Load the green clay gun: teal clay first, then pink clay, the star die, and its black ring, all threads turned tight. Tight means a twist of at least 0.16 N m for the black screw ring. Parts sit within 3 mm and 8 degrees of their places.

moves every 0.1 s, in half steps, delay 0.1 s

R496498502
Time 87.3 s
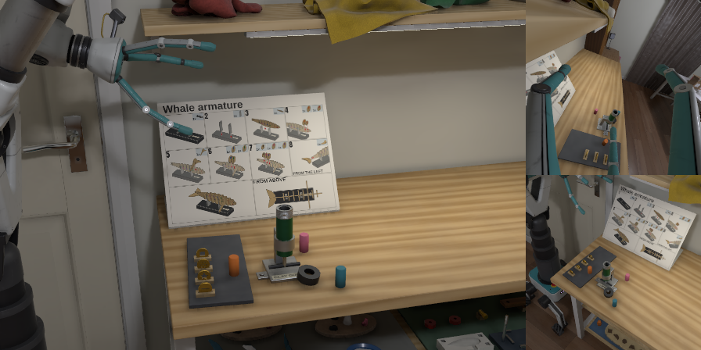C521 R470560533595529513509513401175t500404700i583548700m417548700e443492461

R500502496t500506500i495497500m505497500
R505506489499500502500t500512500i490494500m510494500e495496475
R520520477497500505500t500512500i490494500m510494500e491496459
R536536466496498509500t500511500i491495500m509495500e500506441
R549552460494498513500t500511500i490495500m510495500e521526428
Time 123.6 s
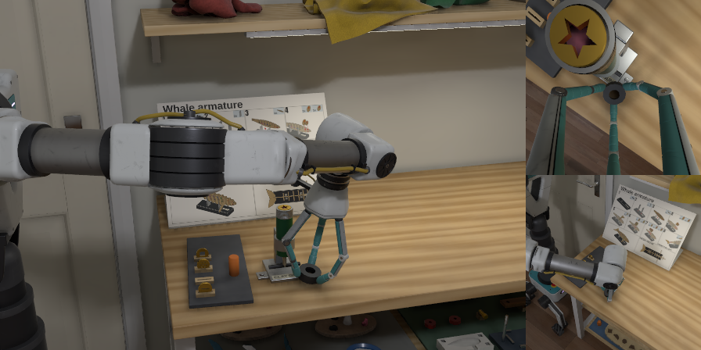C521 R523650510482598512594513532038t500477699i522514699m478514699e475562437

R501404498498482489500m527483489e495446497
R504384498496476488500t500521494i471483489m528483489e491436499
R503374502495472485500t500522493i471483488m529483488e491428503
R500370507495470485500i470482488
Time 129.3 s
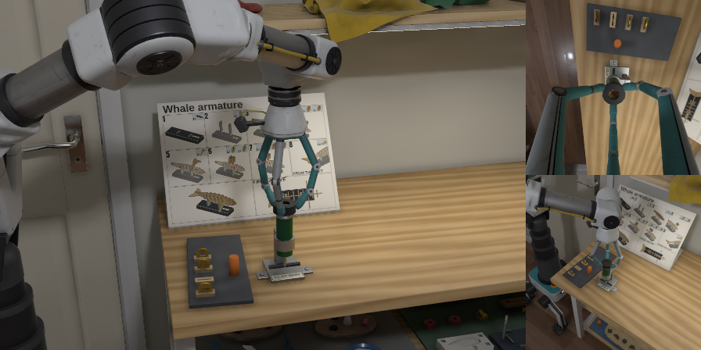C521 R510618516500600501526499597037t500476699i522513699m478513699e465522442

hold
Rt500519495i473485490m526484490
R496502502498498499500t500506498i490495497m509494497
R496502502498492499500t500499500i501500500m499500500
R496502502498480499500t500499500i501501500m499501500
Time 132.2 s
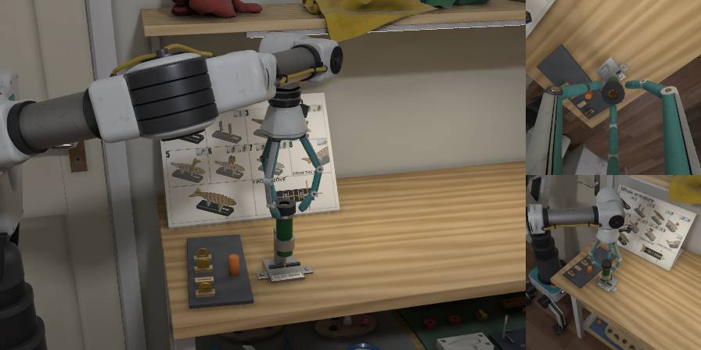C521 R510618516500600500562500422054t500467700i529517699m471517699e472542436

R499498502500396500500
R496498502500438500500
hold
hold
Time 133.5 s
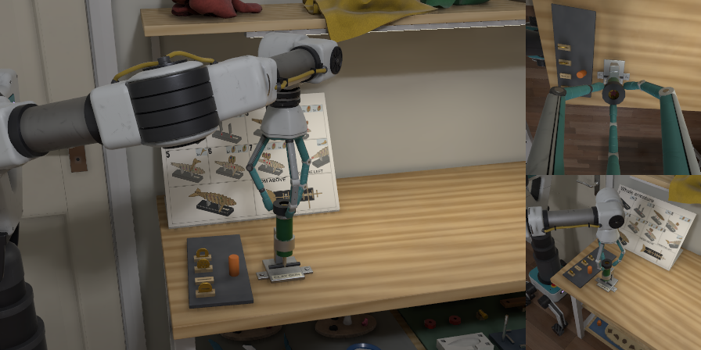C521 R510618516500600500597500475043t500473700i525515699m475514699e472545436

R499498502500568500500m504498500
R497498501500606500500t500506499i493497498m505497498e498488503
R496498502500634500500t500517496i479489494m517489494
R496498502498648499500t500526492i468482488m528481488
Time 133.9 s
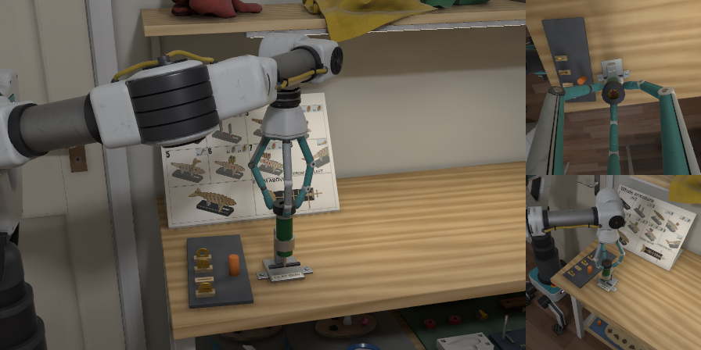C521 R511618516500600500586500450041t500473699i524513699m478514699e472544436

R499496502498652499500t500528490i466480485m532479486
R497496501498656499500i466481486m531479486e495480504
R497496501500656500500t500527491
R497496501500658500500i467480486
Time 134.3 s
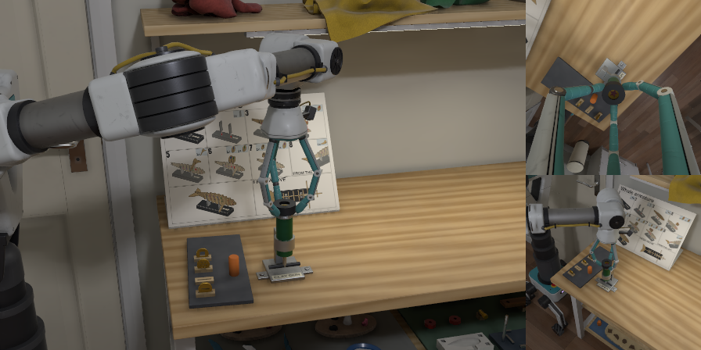C521 R510619516500600499535500406037t500475698i522512699m479513699e472541437

R497496501500656500500
R497496501498656499500e493478503
R497496501498656499500
R497496501498658499500
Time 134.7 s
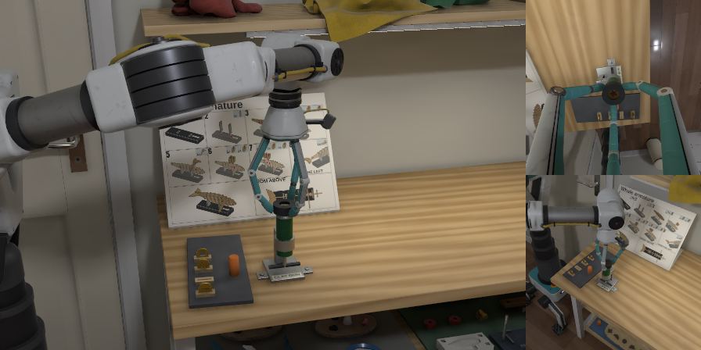C521 R510619516499600500446500416037t500475698i522512699m479513699e471538437

R497496501500658500500
R498496499500658500500e492476505
R497496501500656500500
R496496500498656499500m531478486
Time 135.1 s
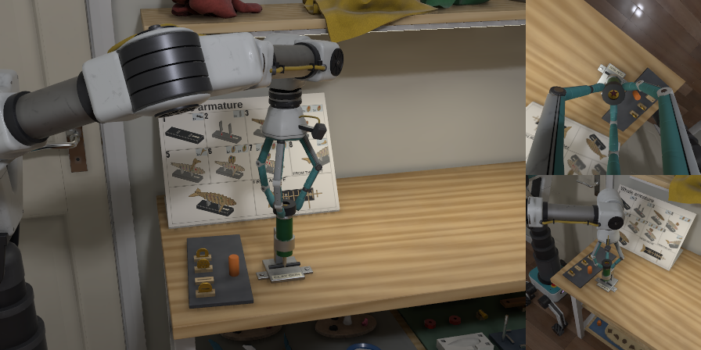C521 R511619517499600500402499482037t500475698i522513699m479513699e470535438

R496496500498656499500
R496496500500656500500e490472508
R496496500500656500500i469479486
R496496500500658500500
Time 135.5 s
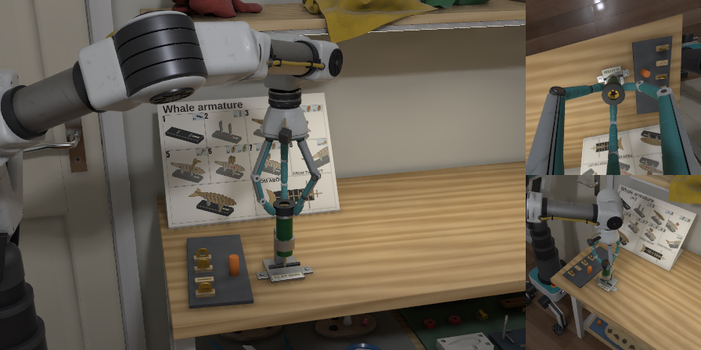C521 R511619516500600500420500560037t500475698i522513699m478512699e468530439

R496496500500658500500
R496496500500650500500
R497496501500610500500
R496496502499566502500
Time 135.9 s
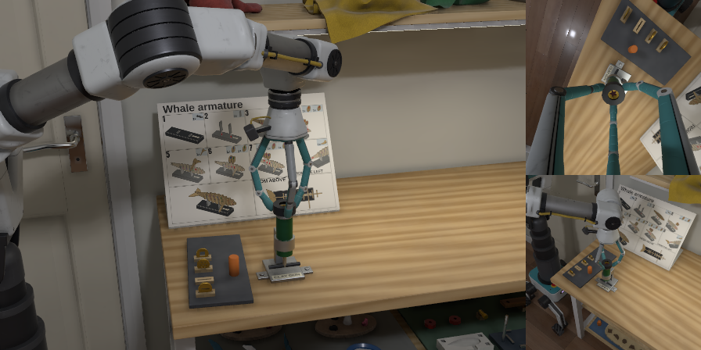C521 R511619516500600501490499599037t500475698i522513699m479513699e466525440

Ri469478486
hold
hold
hold
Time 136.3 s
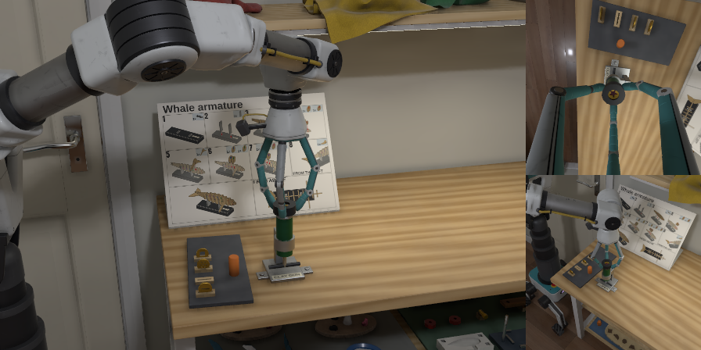C521 R511619516500600501518499598037t500475698i522512699m479513699e466524441

Rt500520494i476483490m524483490
R494496501500498500500t500507499i492494498m508494498
R494496501500492500500t500499500i501500500m499500500
R496496500500478500500t500499500i501501500m499501500
R496496500500444500500t500498500i502500500m499501500e503508495
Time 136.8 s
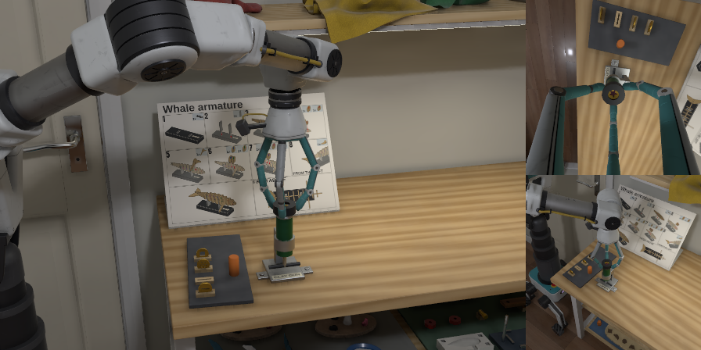C521 R511619516500600501517499599041t500473699i523514699m477514699e466524441

R497496501500406500500t500498500i502501500m499501500
R496496502500378500500t500495500i504502500m497503500
R498498503500364500500i504502500m496503500
R499498502501358498500t500497500
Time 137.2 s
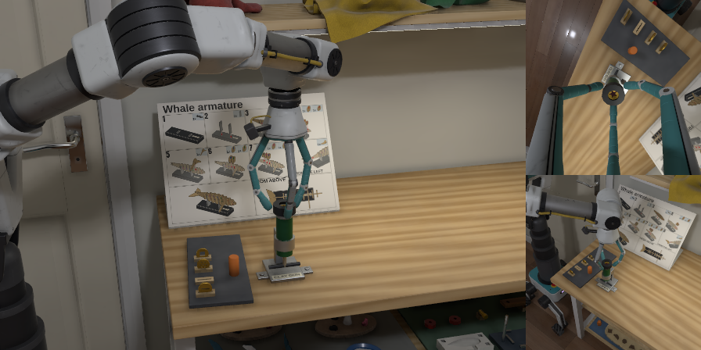C521 R510618516499600501470499595049t500469699i527515699m473516699e467526440

R499498502501356498500m498500500
R497498501500354500500t500499501i501501500
R497498501500354500500e509526494
R499498502500354500500
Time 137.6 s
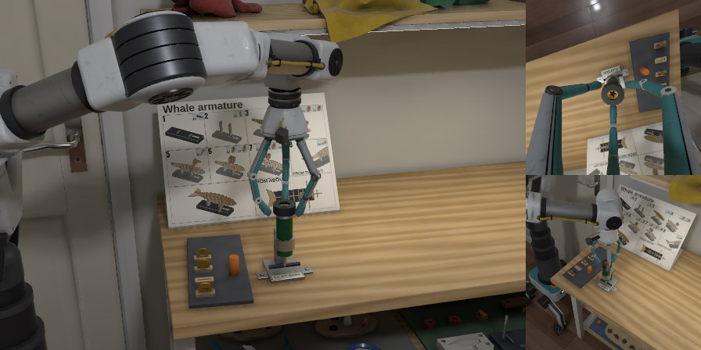C521 R510618516499600501418499557053t500467699i529516699m471517699e468531438

R499496502500354500500
R496496502500354500500
R496496502500354500500
R496496502500354500500
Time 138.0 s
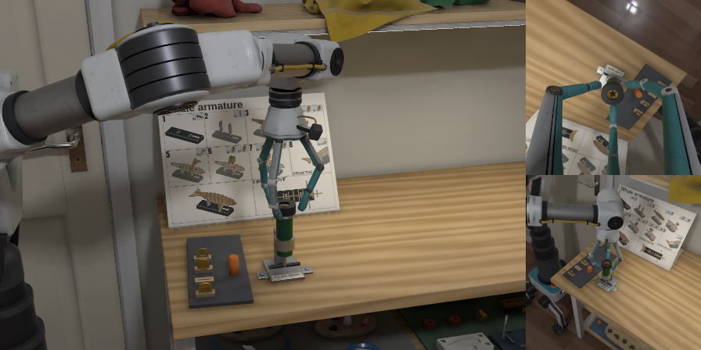C521 R510618516499600500403499474054t500467700i529517699m471517699e470534438

R497498501501356498500e505522492
R497498501501356498500
R497498501500354500500
R496498502500354500500
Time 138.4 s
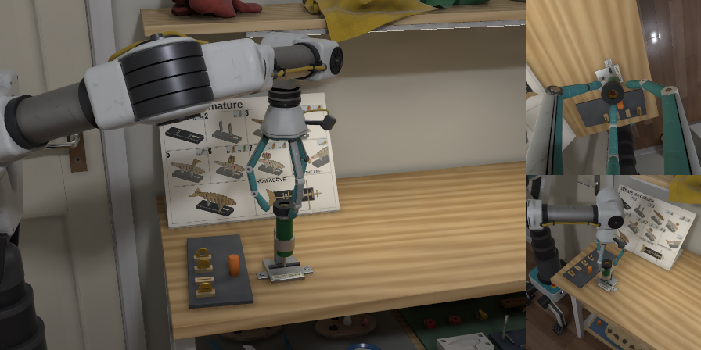C521 R510618516500600500448500415054t500467700i529517699m471517699e471538437

R498498503500354500500e504520493
R499496502500354500500
R497496501500354500500
R497496501500354500500
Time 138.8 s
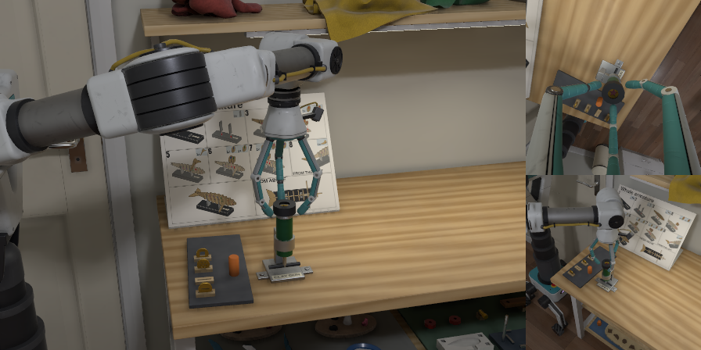C521 R510618516500600500522500403054t500467700i529517699m471517699e471541436

R497498501500356500500
R496498502500356500500e503518495
R497498501500362500500
R496496502500396500500
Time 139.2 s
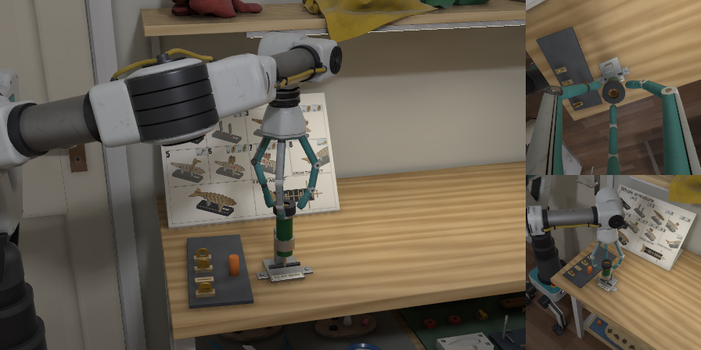C521 R510618516501600500584499445054t500467700i529517699m471517699e472544436

hold
hold
R499498502
hold
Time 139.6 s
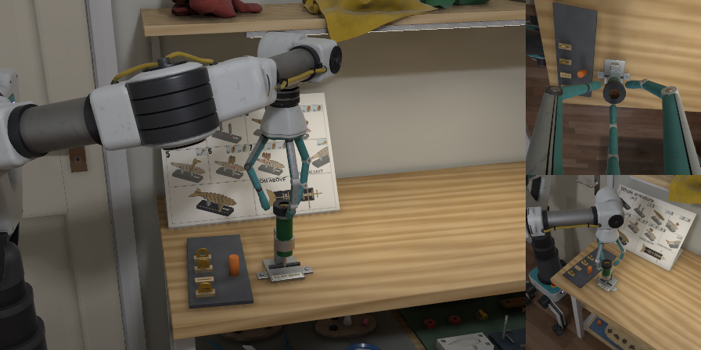C521 R510618516500600500597500477054t500467700i529517699m471517699e472545435

hold
Rt500504500i498499500m502499500
Rt500506500i496498500m504498500
R496498502500502500500t500506500i496498500m504498500
R496498502500506500500t500506500i496498500m504498500
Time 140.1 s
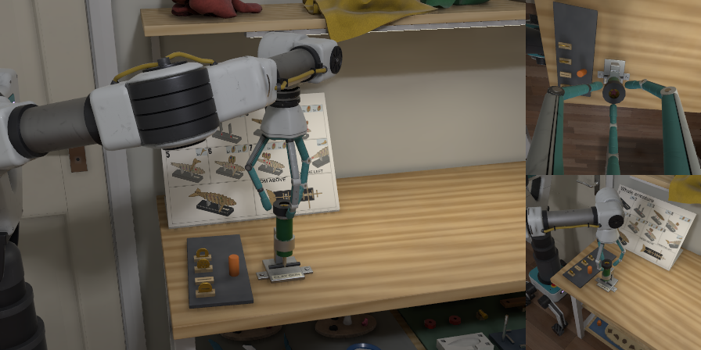C521 R510618516500600500598500478049t500471700i527516699m473516699e472545435

R496498502500514500500t500506500i496497500m504498500
R499498502500530500500t500501499i500499500m504498500
R499498502500566500500t500500499m504498500
R499498502500604500500t500508498i491496498m507495498e498488503
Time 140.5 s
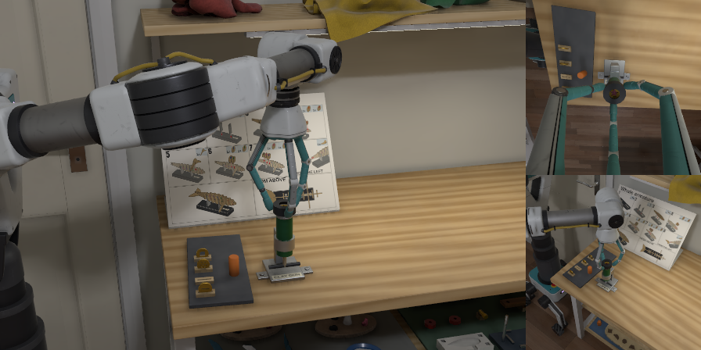C521 R510618516500600500596500472042t500475700i526514700m477514700e472545435

R498498503498634499500t500520495i477489493m518489494
R498498503498648499500t500530490i466482487m530482487
R499498502498654499500t500531489i465480485m533480485
R498496499500656500500e494480501
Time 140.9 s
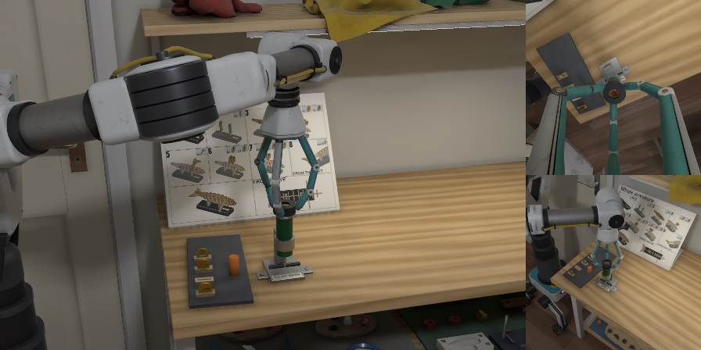C521 R510618516500600500564500423038t500476699i524514699m479513699e472543436

R499496497500658500500t500529490
R499496497500658500500
R499496497498658499500
R498496496498656499500
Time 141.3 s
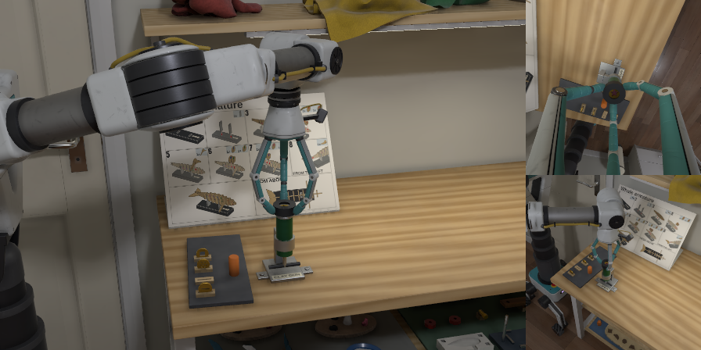C521 R510618517500600500487500401037t500476699i523514699m479512699e471540437

R498496496498656499500e493478503
R495496497498656499500
R495496497500658500500i468479487m533482486
R495496497500658500500e492476505
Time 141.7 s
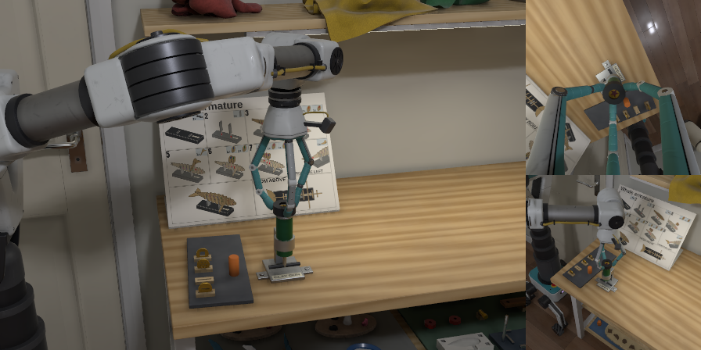C521 R511618517500600500418500442037t500476699i522514699m478512699e470537437

R495496497499658502500
R495496497499656502500
R494496498499656502500e491470511
R492496497499656502500
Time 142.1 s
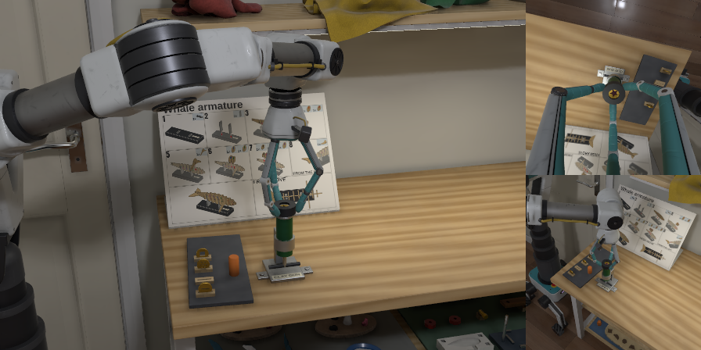C521 R511618517500600501401500511037t500476699i522514699m478512699e469533438

R492496497499658502500
R493498500499658502500i469478486m534481485
R493496500499656502500
R492496502498648499500
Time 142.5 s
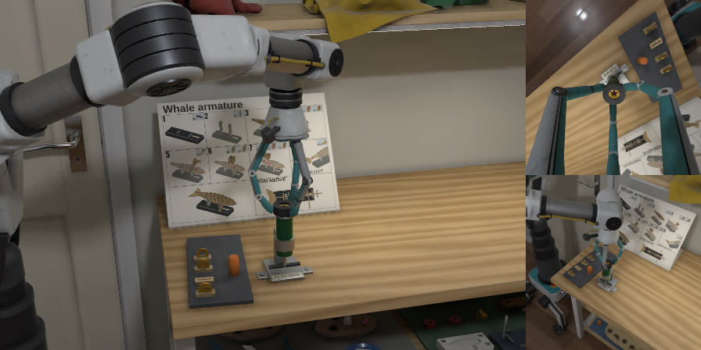C521 R511618516500600501450499586037t500477699i522514699m478512699e467528439

R492496502498610499500
R492496502500566500500
hold
hold
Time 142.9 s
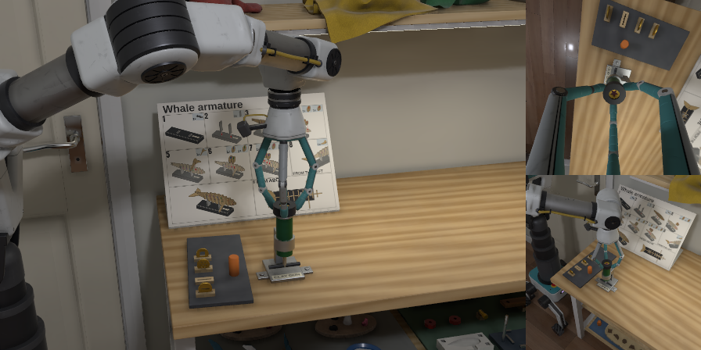C521 R511619516501600500512499599037t500477699i523514699m478513699e466524441

hold
R493496503
Rt500521494i476482491m526485490
Rt500507498i492494497m509495497
R493496503499496502500t500499500i501500500m499500500
R493496503499490502500t500499500i501500500m499501500
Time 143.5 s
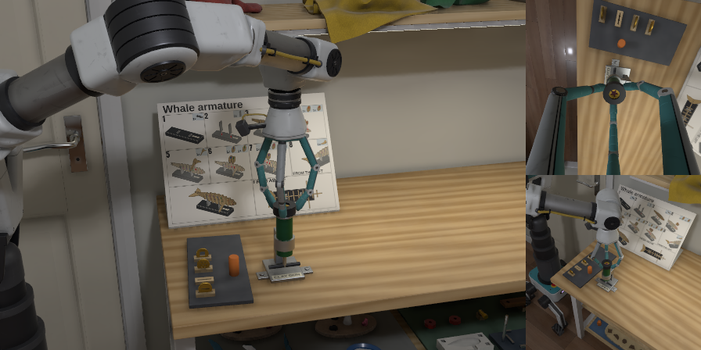C521 R511619516500600501517499599038t500476699i523514699m478513699e466524441

R493496503500478500500t500498500i501500500m499501500
R495498504500442500500t500498500i502501500m499501500
R496498502500404500500t500494500i505503500m497502500e507518493
R496498502500372500500t500494500i504502500m496503500
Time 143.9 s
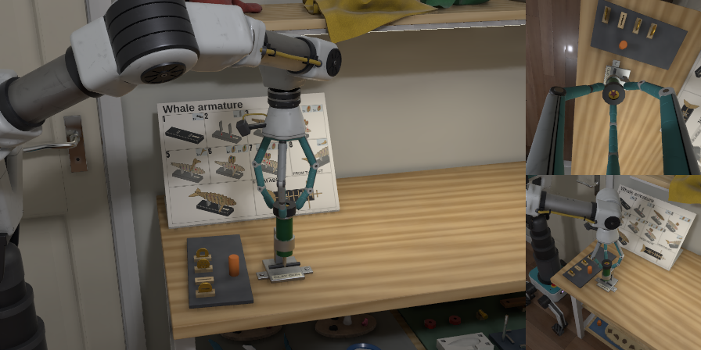C521 R510618516500600501507499600044t500473699i525515699m475514699e466525440

R498498503500358500500
R497498501500352500500t500498500m499501500
R499498502500350500500
R499498502500350500500
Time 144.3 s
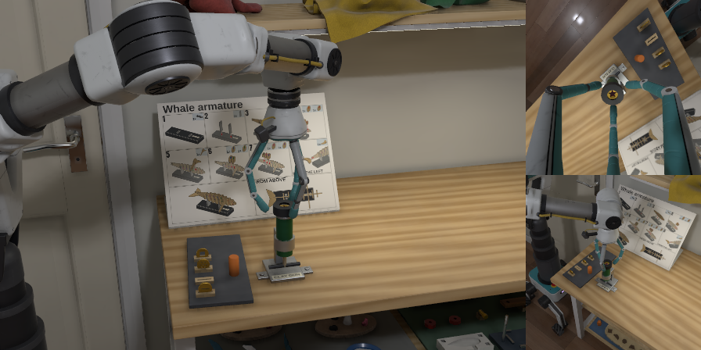C521 R510618516500600501449499586054t500467699i529517699m471517699e468528439

R498498503500348500500e510530492
R497498501500348500500
R496498502500348500500
R497498501500350500500
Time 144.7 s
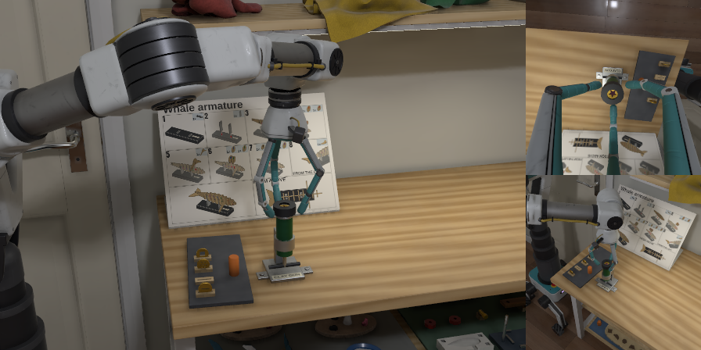C521 R510618516499600500401499514054t500467699i529517699m471517699e469533438

R496496502500350500500e508524495
R497498501500350500500
R496496502500348500500
R498498503502348501500e504520493
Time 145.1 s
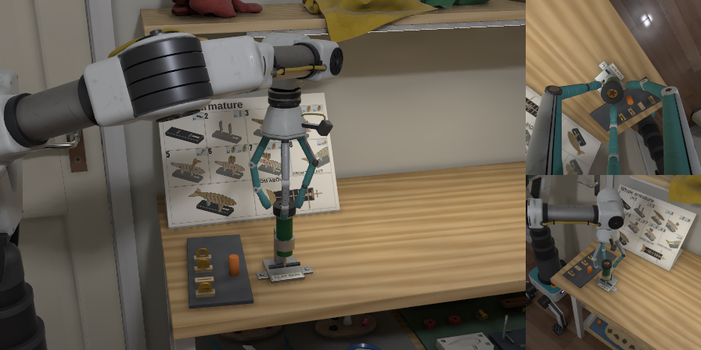C521 R510618516499600499420499440054t500467699i529517699m471517699e470537437

R498498503502348501500
R499498502500348500500
R496498502501348498500
R496498502500348500500
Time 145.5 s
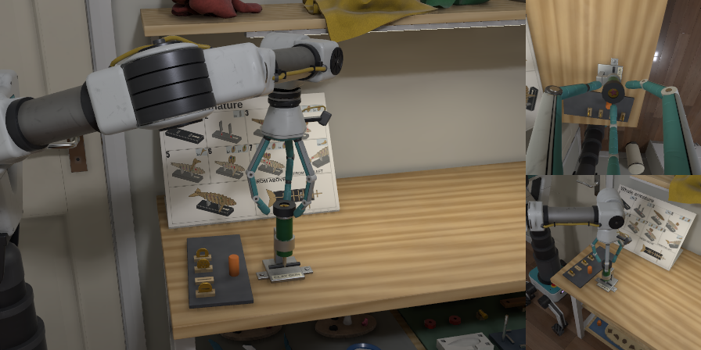C521 R510618516499600500478499402054t500467699i529517699m471517699e471540437

R496498502500350500500e504522493
R499496502500350500500
R497498501500350500500
R497498501500348500500e503518495
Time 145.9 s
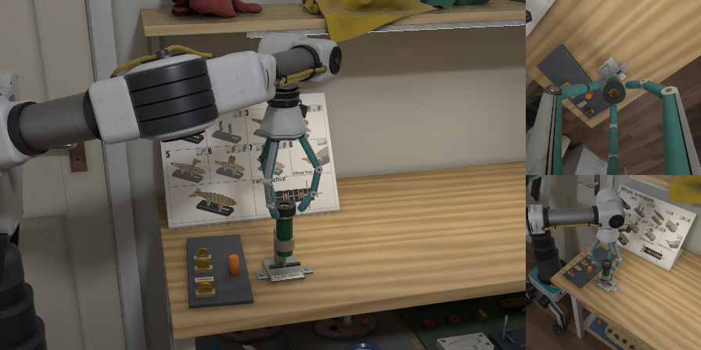C521 R510618516500600500563499422054t500467699i529517699m471517699e472543436

R497498501500356500500
R498498503500392500500
hold
R499498502500472500500
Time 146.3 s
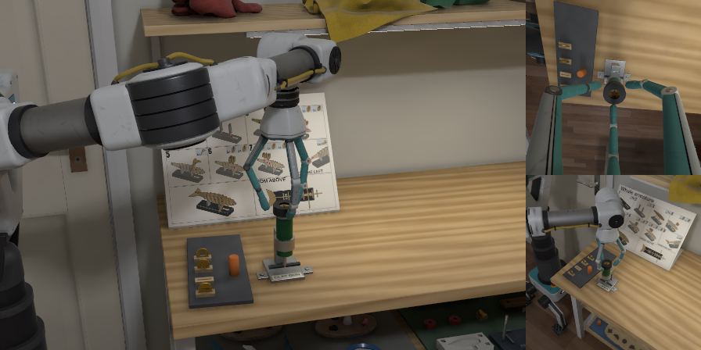C521 R510618516501600500598499479054t500467699i529517699m471517699e472545435

hold
hold
hold
Rt500502500i498498500m502498500
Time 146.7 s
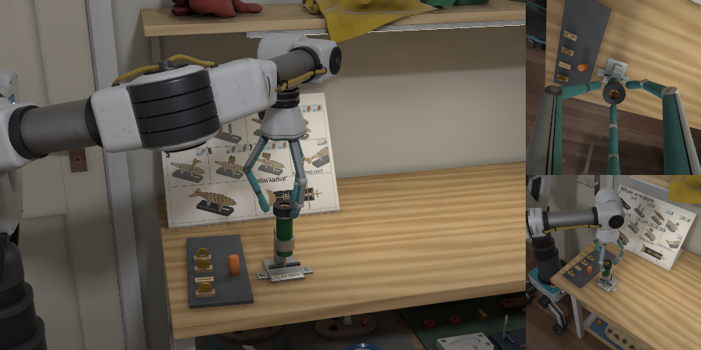C521 R510618516501600500600499498054t500467699i529517699m471517699e472546435

Rt500504500i496497500m504497500
R496498502500502500500t500504500m504497500
R496498502500506500500t500504500i496498500m504498500
R496498502500516500500t500504500i496498500m504498500
R496498502500530500500t500504500i500500501m504498500
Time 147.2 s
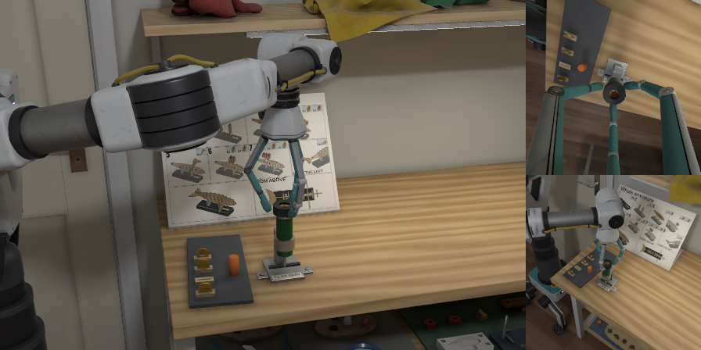C521 R510618516500600500600500497044t500472699i525515699m476514699e472546435

R497498501500566500500t500504500i501500500m500500499
R497498501500600500500t500504501m499500500e497488501
R498498503498628499500t500505499i490495497m508494498
R498496503498642499500t500514495i476488492m522487493
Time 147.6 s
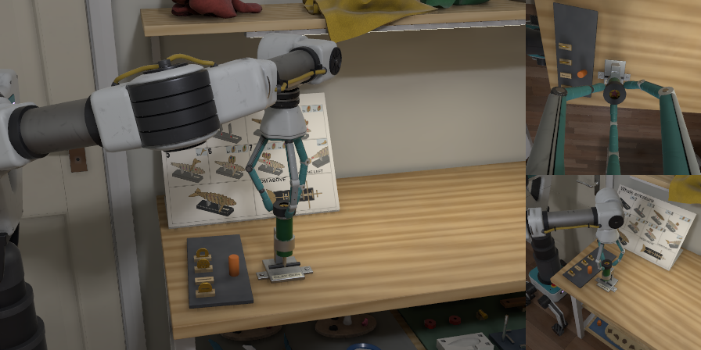C521 R510618516500600500595500470042t500475700i526514700m476515699e472545435

R499498502498648499500t500519493i471485490m526485491
R499498502500650500500i473486491m525486491e496484502
R497496501500650500500
R497496501500650500500t500521493i470485489m527485490
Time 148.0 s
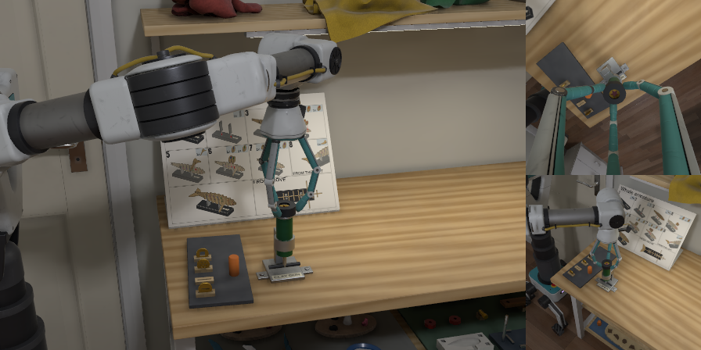C521 R510619517500600499558499418038t500476699i524513699m478513699e472542436

R498496499500650500500t500524492i466483488m530483488
R497496498498650499500t500527490i463482485m533481485
R497496498498650499500e494482501
R496496500498650499500i464482486m534482486
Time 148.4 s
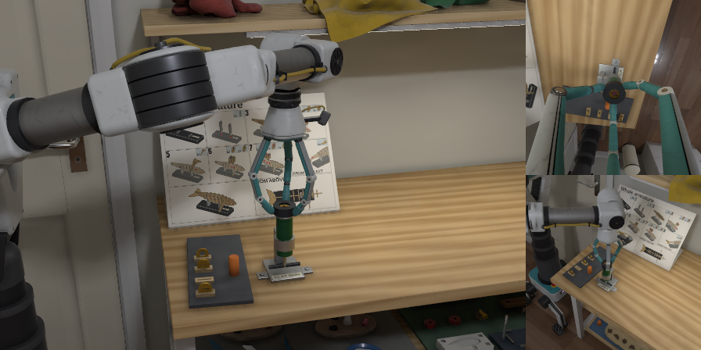C521 R510619517499600500483500402038t500476699i524512699m478512699e471540437

R496496500500650500500t500527491m534483486e493478503
R494496498500650500500
R494496498500650500500
R494496498500650500500e492476505
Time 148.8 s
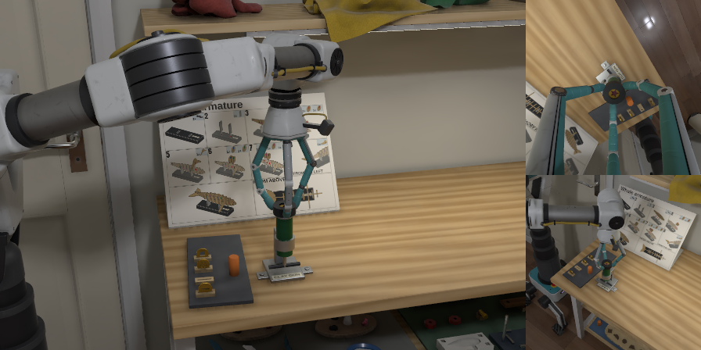C521 R511619517500600500413500452037t500476699i524512699m478512699e470536437

R494496498499650502500
R492496497499650502500
R491496499499650502500
R491496499498650499500
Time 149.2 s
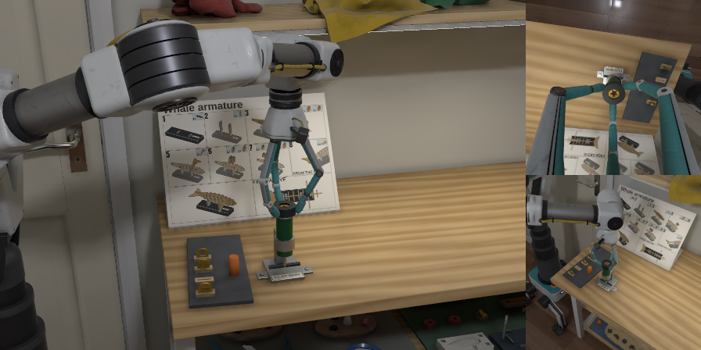C521 R511619517499600501404499528037t500476699i523512699m478511699e469533438

R490496501498650499500e490468512
R492496502498646499500i467481486m536484485
R490496501499630502500i465483486
R490496501499606502500i463485486m533480486
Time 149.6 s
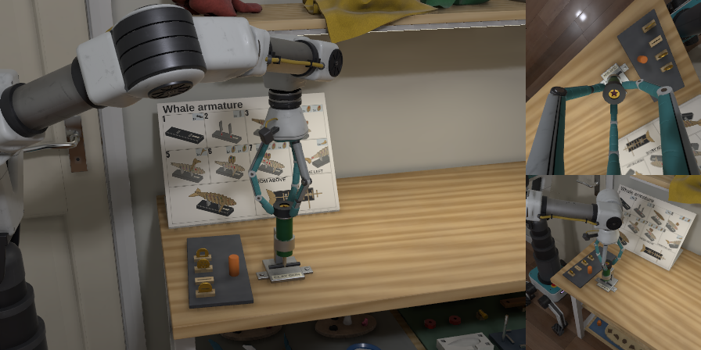C521 R511619516500600501444500583038t500476699i524511699m479514699e467528439

R489496502499570502500i462486486m532478486
Ri460490486m529474486
Ri459494486m529471485
Ri459496486m528468485
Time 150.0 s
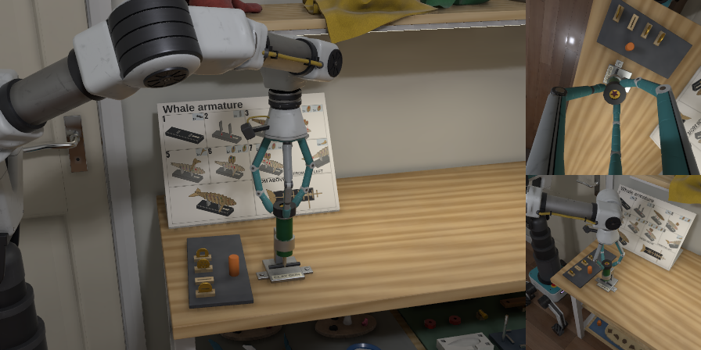C521 R511619516500600500494500600037t500477698i526506699m482519699e466525440

Ri458498486m527467485
R492496505502502501500i457499486m527466485
Ri457500486m526465485
Rt501525491i456501485m526464484
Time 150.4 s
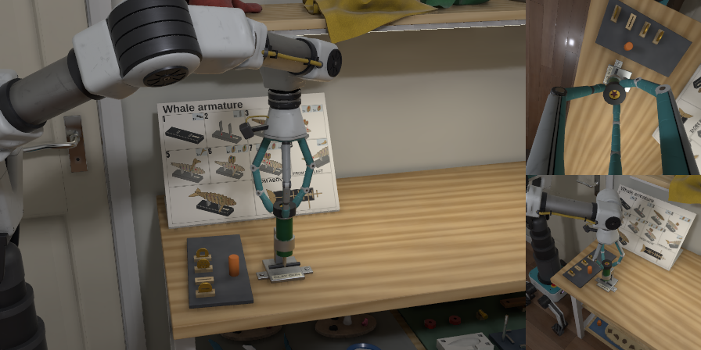C521 R511619516500600500497500600037t500477698i525505699m481519699e466525441

Rt500519494i467496490m524477489
Rt500506499i489500498m507490498
R491494506t500499500i501500500m499500500
R491490506t500499500i501501500m499500500
R494484506t500499500i502502500m499500500
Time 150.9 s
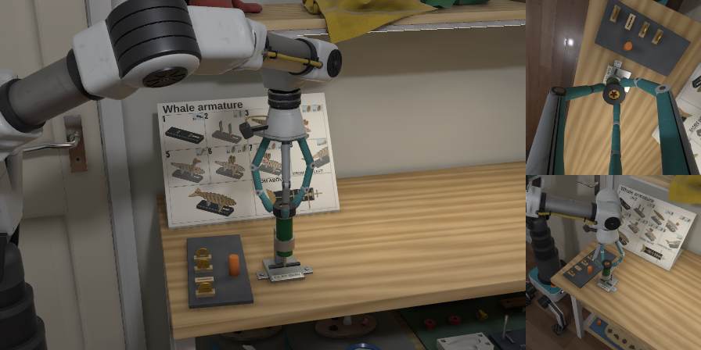C521 R510619516500600501498499600041t500475699i526505699m479520700e466525440

R495472504t500499500i502502500m499500500
R494460501499496497500t500496500i504504500m496501500
R485448497501486491500t500488500i507509500m488502499
R473444490504476486500t500482500i510513500m485503499
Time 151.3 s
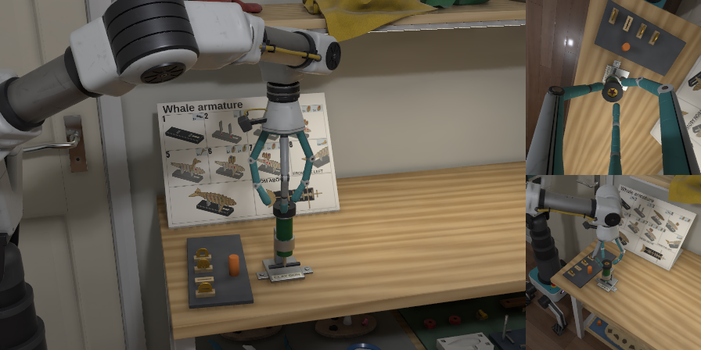C521 R510615516500600501497499600049t500471699i530509699m476521700e466524440

R460444484506468480500i509511500m487503500
R453446481507464478500i506507500
R446452480505462477500m497500500
R448458481504464479500
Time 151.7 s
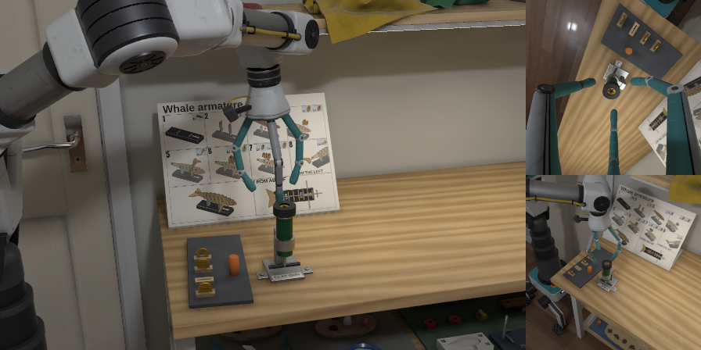C521 R505607514510599505481497598078t500454699i540522699m461524699e461520433

R455466485502470482500t500499501i500501500e462480449
R464476489501478487500e470486462
Re482492479
R488492500
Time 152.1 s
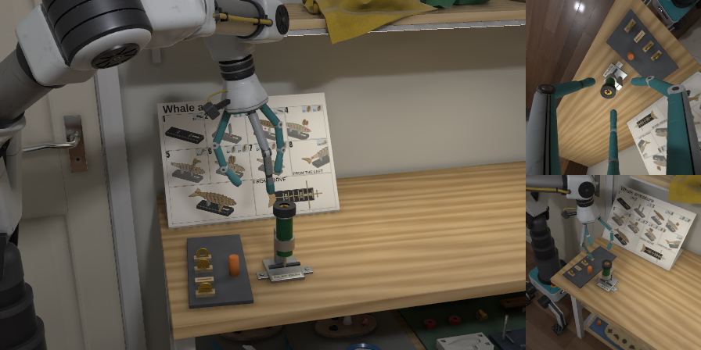C521 R499602512519598508466498594080t500453700i540523699m460523699e455516425

R494496501
hold
hold
hold
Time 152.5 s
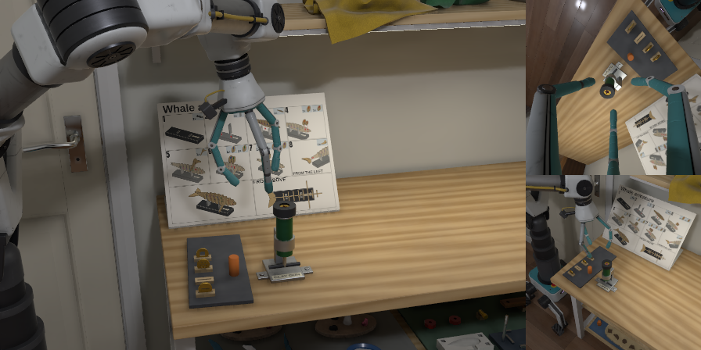C521 R499601512519598509464499593080t500453700i540523699m460523699e453516423

hold
hold
hold
hold
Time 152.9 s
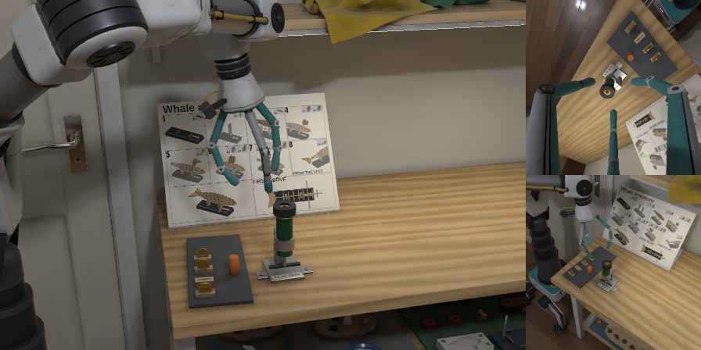C521 R499601512519598509464499593080t500453700i540523699m460523699e453516423

hold
